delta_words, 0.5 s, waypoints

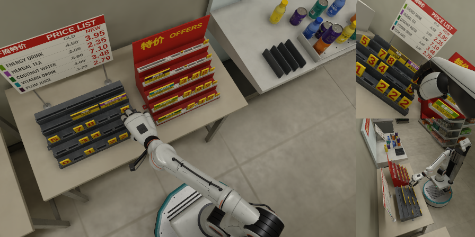R -98 1215 418, -21 92 33, -50 -40 77, 12, tips 24 69 172, 30 104 178, 5 101 178, -13 47 95, -28 47 89. Base. Camera 1353, 9 93 36, 100 -9 0

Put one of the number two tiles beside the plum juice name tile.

R left 29 down 69 near 34 tipaway 0 open 1t500500500i500500500m500500501r499500500l501500500 B500500500
